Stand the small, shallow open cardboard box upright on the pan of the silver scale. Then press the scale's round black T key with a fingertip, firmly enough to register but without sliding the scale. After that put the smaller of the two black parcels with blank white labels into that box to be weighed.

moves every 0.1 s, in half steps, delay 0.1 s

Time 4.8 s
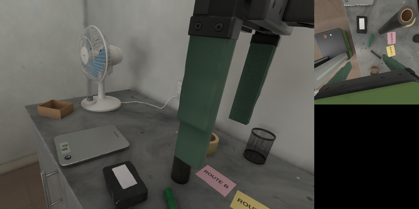C522 R520524289500600500568500573110e499457274

hold
R486500511500498500500
R465500528500496500500
R437500550500492500500
R414500570500488500500
R397500585500486500500
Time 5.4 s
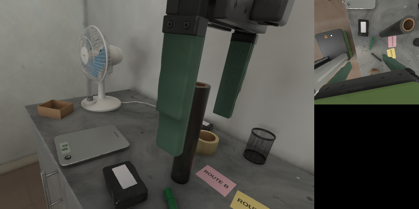C522 R514524293500600500566500575110e495457277

R391500591500484500500
R388500593500484500500
R389500595501484502500
R390500596501486502500
R390500596501486502500
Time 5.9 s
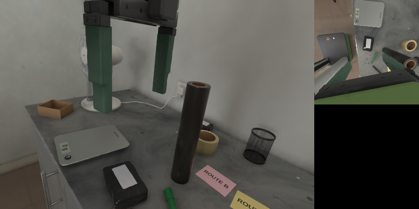C522 R492524311501600500558500581110e477457292

R391500598501486502500
R392500600501484502500
R393500602501484502500
R395500601501484502500
R396500602501484502500
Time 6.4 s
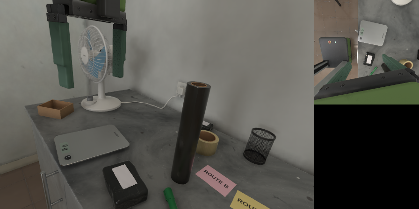C522 R471524331501600499549500587110e460457308

R397500604501484502500
R398500606501486502500
R398500606501486502500
R398500606501486502500
R401500606503484501500
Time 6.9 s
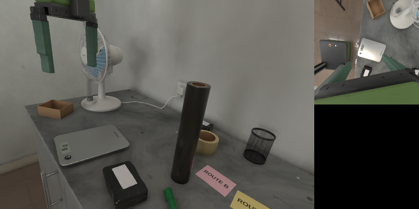C522 R450524352500600499540501592110e443457327

R402500608503484501500
R403500610501484502500
R403500610500484500500
R405500610500484500500
R405500610501486502500
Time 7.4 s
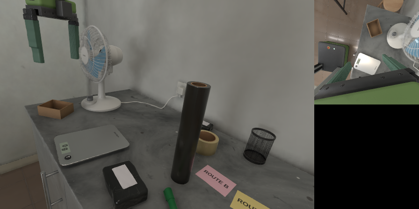C522 R430524374500600499530501596110e427457348

R406500612501486502500
R412500606501486502500
R422500596503486501500
R439500577503490501500
R455500557503492501500
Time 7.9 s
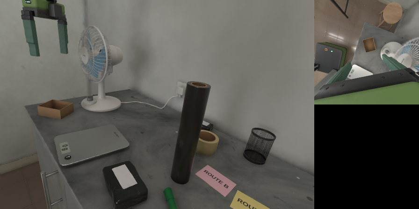C522 R413524395500600499520501598110e412457369

R472500535
R485500518
hold
R498500501500500500500
R500500500
hold
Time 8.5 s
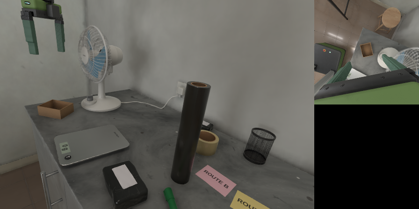C522 R408524401500600500517500598110e407457376

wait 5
R501506502e503508501
R501518502e501518502
R500534500e501534502
R500548500e500546500
R500562500e500554500
R500572500e501560502
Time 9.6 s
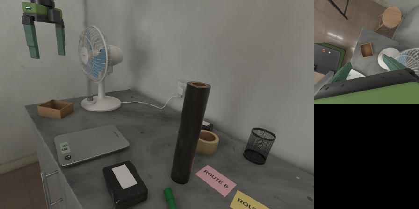C522 R408528401500600500517500598110e407461376

R500572500e500560500
R500574500e500560500
R500572500e500560500
R500574500e501560502
R500574500e500560500
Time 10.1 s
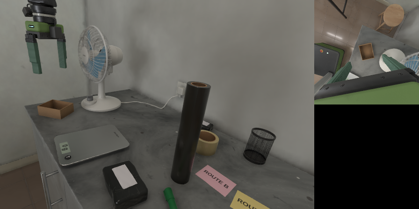C522 R408541401500600500517500598110e407474376

R500574500e500560500
R500572500e501560502
R500572500e501560502
R500574500e501560502
R500574500e501560502
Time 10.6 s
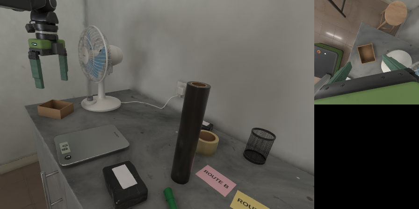C522 R409553401500600500517500598110e407486376

R500574500e500560500
R500568500e500560500
R500558500e501558502
R500542500e501542502
hold
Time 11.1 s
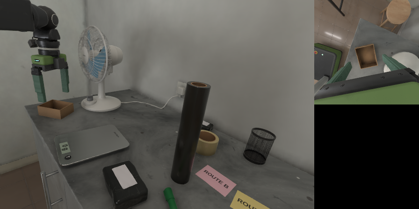C522 R409566401500600500517500598110e407499376

hold
hold
hold
R498508501e501508502
R498522501e501522502
R498540501e500540500
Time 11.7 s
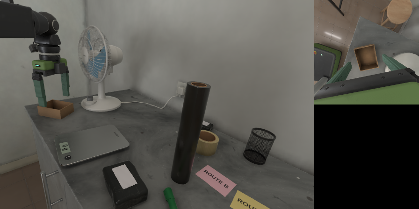C522 R409569401500600500517500598110e407502376

R500552500e500552500
R500554500e500556500
R500544500e500544500
R500526500
hold
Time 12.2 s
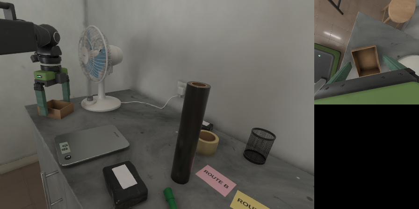C522 R408578401500600500517500598110e407510376

hold
hold
R500500500500500500463
hold
hold
hold
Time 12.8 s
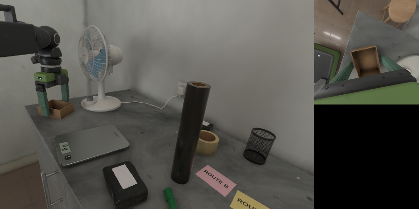C522 R408579401500600500517500598090e407512376

hold
hold
R498502501500500500496
hold
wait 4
R498498501
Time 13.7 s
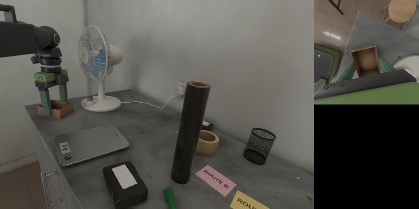C522 R408579401500600500517500598076e407512376

R498488501e500486500
R500470500e500470500
R500452500e500454500
R500446500e500446500
R500454500e501454502
R500470500e500470500
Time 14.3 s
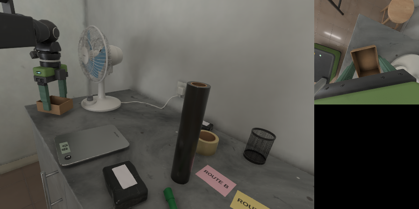C522 R408573401500600500517500598076e407506376

hold
R500496500
hold
hold
R514500480500508500500
R531500458500516500500
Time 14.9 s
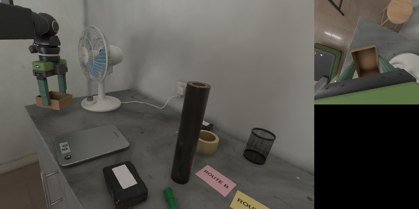C522 R408569401500600500517500598076e407502376

R555500432500528500500
R572500415500534500500
R584500407498540501500
R592500405498542501500
R597500409497542499500
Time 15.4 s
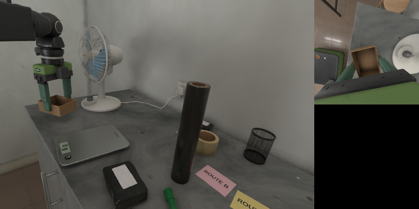C522 R419569388500600501535500594076e416502363

R601500411499542498500
R604500417499542498500
R607500422499542498500
R611500429500544500500
R611500433500542500500
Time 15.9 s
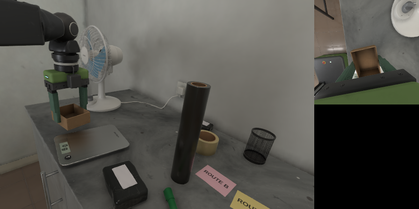C522 R439569371500600500560500580076e433502347

R607500441500540500500
R595500452499534498500
R573500466499526498500
R551500476499518498500
R528500488
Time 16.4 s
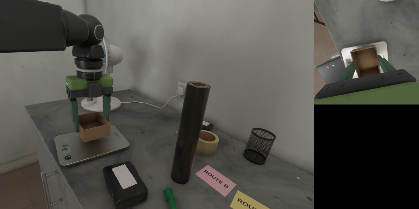C522 R459569360499600500579500561076e450502336

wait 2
R500500500
hold
R500500500
R500504500
R500516500e501516502
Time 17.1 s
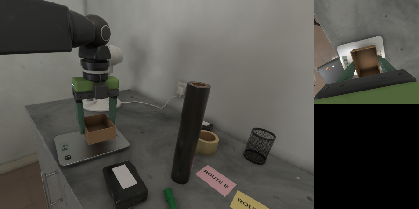C522 R463569358500600500582500558076e453502335

R500530500e501530502
R500536500e501538502
R500530500e501530502
hold
hold
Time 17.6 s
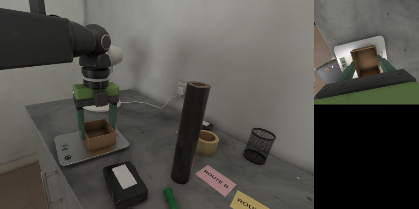C522 R463575358500600500582500558076e453507335

hold
hold
hold
hold
hold
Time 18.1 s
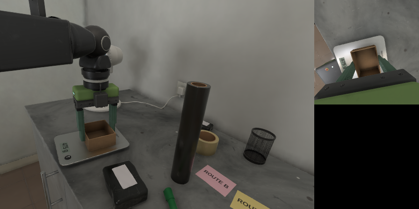C522 R463575358500600500582500558076e453508335

hold
R500500500500500500517
hold
hold
hold
